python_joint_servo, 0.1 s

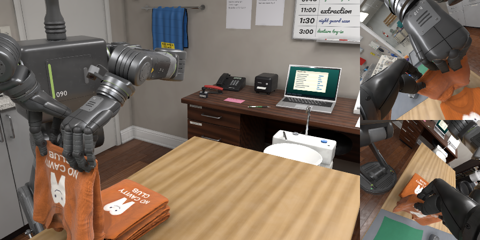R joints 79 52 -54 102 109 -98 -44, 405 -218 248, 3 -15 -99, -13 98 -15, 2, tips 15 35 125, 21 53 126, 4 51 128, -13 48 122, -27 49 110. L joints 93 -3 -79 58 105 -57 -26, 513 -199 246, 2 -16 -99, -14 98 -16, 2, tips 15 -36 126, 20 -53 126, 5 -53 126, -13 -49 123, -28 -49 110. Torso joints 325. Base. Camera 1080 -443 543, -70 63 -34, 68 74 -2
right.servo_j([1.372, 0.902, -0.936, 1.779, 1.901, -1.706, -0.772])
right.gripper.move(0.002)
right.move_thumb(0.015, 0.035, 0.125)
right.move_index(0.021, 0.053, 0.126)
right.move_middle(0.004, 0.051, 0.128)
right.move_ring(-0.013, 0.048, 0.122)
right.move_little(-0.027, 0.049, 0.110)
left.servo_j([1.626, -0.049, -1.380, 1.005, 1.825, -1.000, -0.452])
left.gripper.move(0.002)
left.move_thumb(0.015, -0.036, 0.126)
left.move_index(0.020, -0.053, 0.126)
left.move_middle(0.005, -0.053, 0.126)
left.move_ring(-0.013, -0.049, 0.123)
left.move_little(-0.028, -0.049, 0.110)
torso.move(0.325)
base.move(0.000, 0.000, 0.000)

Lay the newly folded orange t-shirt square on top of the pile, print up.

right.servo_j([1.374, 0.881, -0.954, 1.802, 1.868, -1.702, -0.741])
right.gripper.move(0.000)
right.move_thumb(0.020, 0.074, 0.105)
right.move_index(0.019, 0.029, 0.115)
right.move_middle(0.005, 0.036, 0.120)
right.move_ring(-0.012, 0.047, 0.122)
right.move_little(-0.028, 0.049, 0.110)
left.servo_j([1.600, 0.002, -1.376, 1.075, 1.813, -0.965, -0.444])
left.gripper.move(0.000)
left.move_thumb(0.020, -0.078, 0.104)
left.move_index(0.019, -0.031, 0.116)
left.move_middle(0.005, -0.041, 0.120)
left.move_ring(-0.012, -0.047, 0.122)
left.move_little(-0.028, -0.050, 0.110)
